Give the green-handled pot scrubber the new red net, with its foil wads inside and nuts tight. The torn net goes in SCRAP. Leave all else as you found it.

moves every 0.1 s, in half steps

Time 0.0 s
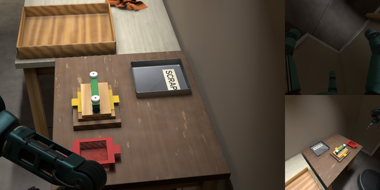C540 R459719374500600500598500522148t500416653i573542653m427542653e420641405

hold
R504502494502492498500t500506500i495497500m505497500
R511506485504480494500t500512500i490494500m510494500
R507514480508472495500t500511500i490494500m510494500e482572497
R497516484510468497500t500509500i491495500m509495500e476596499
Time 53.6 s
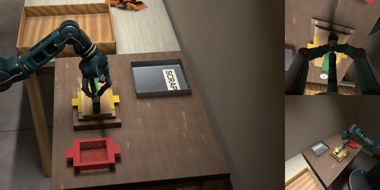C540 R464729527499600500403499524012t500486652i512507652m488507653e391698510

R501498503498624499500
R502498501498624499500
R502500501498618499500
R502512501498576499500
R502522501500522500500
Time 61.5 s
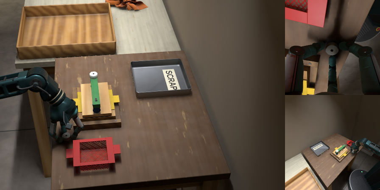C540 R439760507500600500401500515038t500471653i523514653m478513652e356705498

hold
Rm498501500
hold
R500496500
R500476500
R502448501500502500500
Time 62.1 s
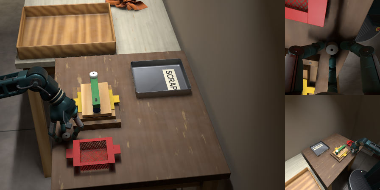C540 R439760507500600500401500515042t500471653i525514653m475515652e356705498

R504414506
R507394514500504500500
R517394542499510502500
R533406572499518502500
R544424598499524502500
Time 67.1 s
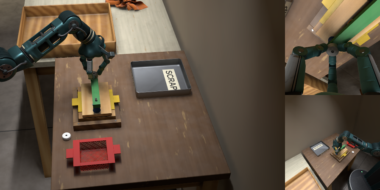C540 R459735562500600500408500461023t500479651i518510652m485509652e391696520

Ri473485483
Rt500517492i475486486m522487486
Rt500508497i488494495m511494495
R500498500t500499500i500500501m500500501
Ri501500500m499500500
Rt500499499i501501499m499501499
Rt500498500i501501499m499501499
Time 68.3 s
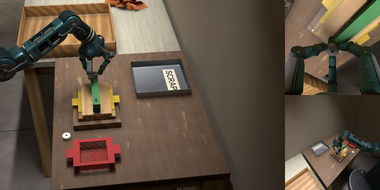C540 R459735562500600500408500462030t500476652i521512652m481511651e391696520

R500488500t500499501i501501501m497502501
R500478500
R500482500t500498501
R500490500t500499500
hold
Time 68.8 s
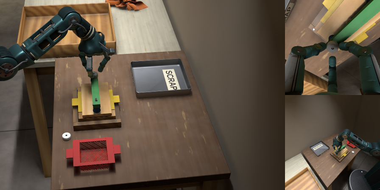C540 R459731562500600500408500462034t500475653i522513653m479512652e391696520

hold
R500498500t500501500i499499500m501500500
R499494502500508500500t500507500i494496500m505497500
R499496502500550500500t500512500i489494500m510494500
R500498500499594502500t500512500i489494500m510494500
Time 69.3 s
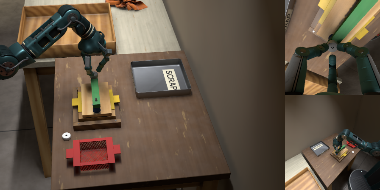C540 R459730562499600500403499474023t500481653i517510653m483510653e392695522

R499500502500618500500t500503499i495497498m504498499
R501500503498626499500t500510495i487492492m513493493
R501500503498628499500t500501500i499499500m501499500
R502498501498618499500t500508497i491495496m509495496
R502498501498576499500t500512494i485491491m515491491
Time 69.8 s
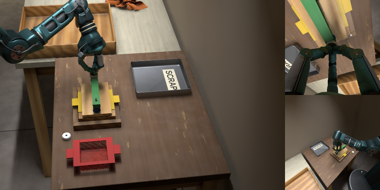C540 R459730562500600500437500578000t500491650i506504650m493504650e398688533

Rt500498502i502501502m498501502
Rt500498501i501500501m499501501
R500498500500500500500t500496502i503502502m496502502
R500500500t500499501m498501501
Rt500499501
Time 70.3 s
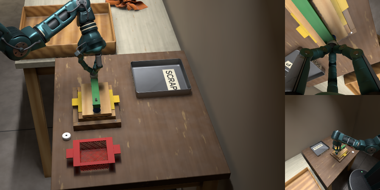C540 R459730562500600500442500581005t500489652i509505652m490506652e400686534

hold
hold
R500512500t500498500i503502500m498501500
R500522500502492501500
R498518499502450501500t500498500
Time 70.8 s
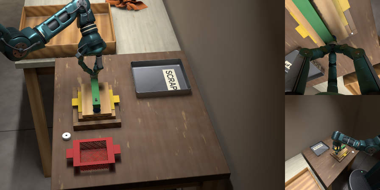C540 R459732562500600501437500578007t500489651i511506652m489506652e400686534

R497514501502404501500t500497501i502501501m498501501
R497514501499380502500
R499514502499374502500t500496502
R500514500500372500500i502501502
R500512500503380499500t500495502i503501502m497502502
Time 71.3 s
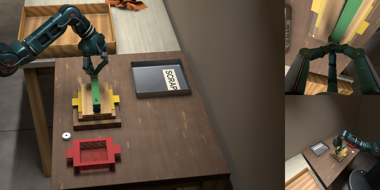C540 R459732562500600500401500485007t500489651i511506652m489506652e392694524

R500502500501422498500
R502492501500476500500t500494502
R501490503499542502500t500496502i503502502
R499494502500592500500t500501500i501501500
R497498501500618500500t500503499i499500499m501500499
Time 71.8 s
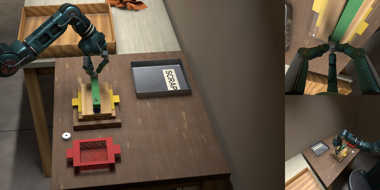C540 R459731562499600500400499504015t500484653i513508653m487508653e392695523

R499498502500624500500
R501498503500626500500
R504502502498618499500
R504512502498578499500
R500520500498522499500
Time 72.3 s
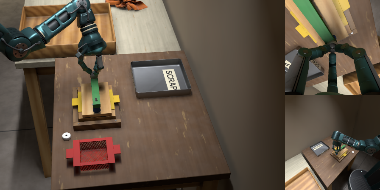C540 R460731562500600500441500581012t500486652i512507652m488507652e400686534

R498516499500456500500
R496516498501404503500
R498516499501378503500i499500500m501499500
R497514501500372500500t500505498i494496497m507496497
R497514501500370500500t500509496i488493493m513493493
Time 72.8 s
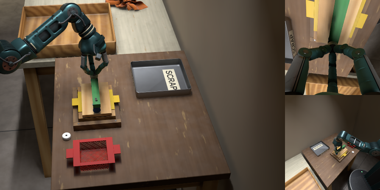C540 R459732562500600500402500519008t500487651i511506651m489506652e393693526

R499512502500378500500t500511494i486492491m514492491
R497500503502420501500t500497502i505503503m495503503
R495486502503474499500t500494504
R497486501500542500500t500495503
R500492500500594500500
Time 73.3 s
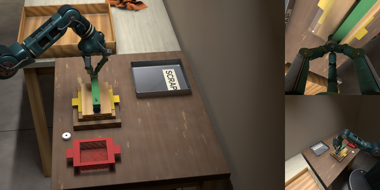C540 R459730562499600500401499484010t500486653i511507652m489506652e392695522

R501498503500620500500
R503500503500624500500
R503500503498624499500
R502500501498618499500
R502510501498576499500
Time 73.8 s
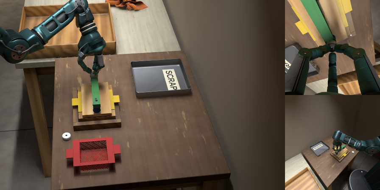C540 R459730562499600500437499578011t500486653i512507652m488507653e399688533

R501520498500524500500
R498518499500456500500
R498516499502404501500
R498516499499376502500
R500514500500370500500
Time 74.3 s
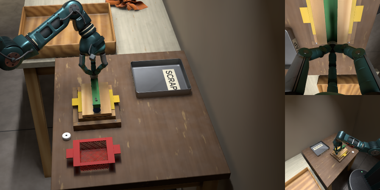C540 R459731562500600500404500529010t500487652i511507652m488507652e395691528

R500514500500370500500t500499501
R500512500500380500500
R500502500501422498500t500498501m499501501
R500492500502474501500i501501501
R501490503502540501500
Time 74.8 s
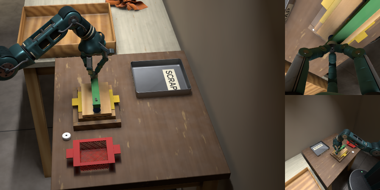C540 R459731562499600500406499467012t500486653i512507653m488507653e392696521

R501492503500592500500
R499498502498620499500t500501500
R499498502498626499500
R501498503498626499500
R504500502498616499500
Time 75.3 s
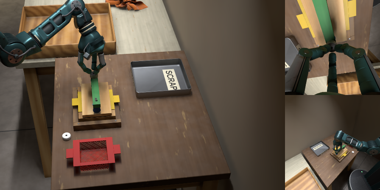C540 R459730562499600500418499557012t500486653i512507653m488507653e397690531

R504512502498576499500
R501522498500524500500
R498518499502456501500
R498516499502404501500t500499500
R498516499500378500500i499500500
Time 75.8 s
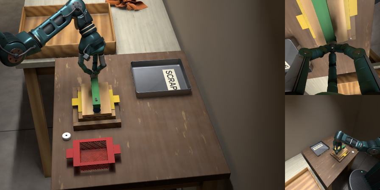C540 R459731562500600501413499550011t500487652i512507652m488507653e397689531

R498516499500372500500m500500499
R498516499500370500500m500500499
R500512500500378500500m500500501
R502502501501420498500m500500501
R502492501503474499500
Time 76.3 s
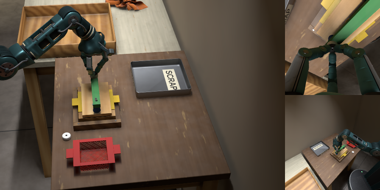C540 R459731562500600500407500464011t500486652i511507652m488507653e392696521

R502490501500540500500
R499492502500592500500
R497496501500620500500
R499498502500626500500
R503500503498626499500
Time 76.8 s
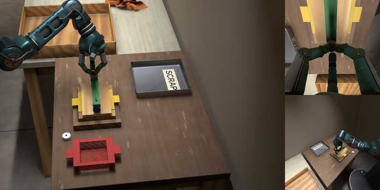C540 R459730562499600501412499547011t500486652i512507653m488507653e395692528

R504502502498618499500
R502512501498576499500
R500520500498522499500
R498516499500456500500
R498514499502404501500
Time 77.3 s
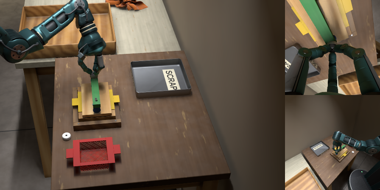C540 R459731562500600501426500567010t500486652i511507652m489507652e399687533

R498514499501378503500i501500500
R500514500499372502500
R500514500500370500500
R500514500501378498500
R500514500501420498500t500499501m499501501
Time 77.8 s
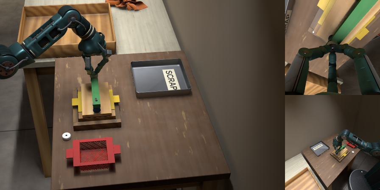C540 R459731562500600500405500468010t500487652i512507652m489507652e392695522

Ri501501501
hold
hold
R500502500t500498501m498501501
R500492500500506500500
R502490501500546500500t500498501
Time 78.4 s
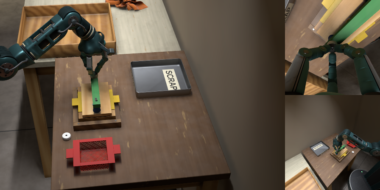C540 R459731562499600500407499463011t500486652i512507653m488507653e392696521

R502492501500592500500t500500501m501500500
R499496502500620500500t500501500
R499498502500626500500i499500500
R501500503498626499500
R504502502498618499500
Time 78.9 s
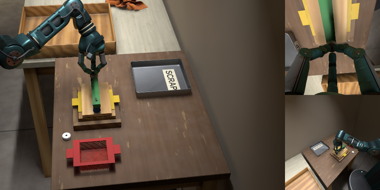C540 R459730562499600501418499557011t500486653i512507653m488507653e397690530

R504510502498576499500
R500520500500522500500
R498516499500456500500
R497514501502404501500
R497514501499378502500t500499500
